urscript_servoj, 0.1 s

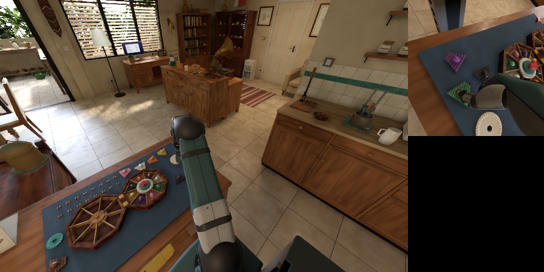R joints 25 46 85 51 -130, 556 -273 939, 13 -57 -81, -22 78 -58, 0, tips 59 46 115, 20 46 120, 5 40 64. Torso joints 685. Base. Camera 2 113 1650, 57 -55 -61, -70 -72 0
servoj([0.4405, 0.8048, 1.4759, 0.8980, -2.2699])
rq_move(255)
set_thumb([0.059, 0.046, 0.115])
set_index([0.020, 0.046, 0.120])
set_middle([0.005, 0.040, 0.064])
set_torso([0.685])
set_base([0.000, 0.000, 0.0000])

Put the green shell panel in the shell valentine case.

servoj([0.4389, 0.8342, 1.4743, 0.8702, -2.2683])
set_base([0.000, 0.000, 0.0002])
